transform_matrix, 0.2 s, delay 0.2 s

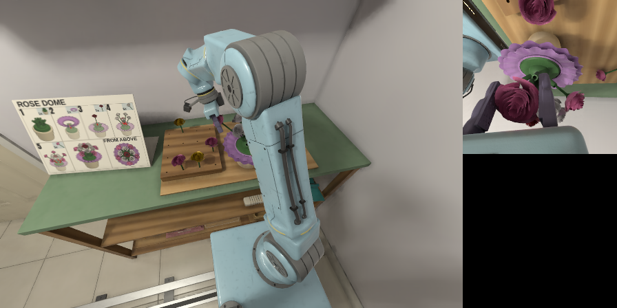R 489 111 982, -24 -29 -93, 97 -13 -21, 52. Camera 15 169 1369, 62 -13 -77, -21 -98 0
matrix: 0.057 0.970 -0.236 0.489 0.948 -0.127 -0.291 0.111 -0.312 -0.208 -0.927 0.982; gripper: 0.052

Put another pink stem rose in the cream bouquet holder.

matrix: 0.057 0.970 -0.236 0.486 0.948 -0.127 -0.291 0.096 -0.312 -0.207 -0.927 0.969; gripper: 0.042
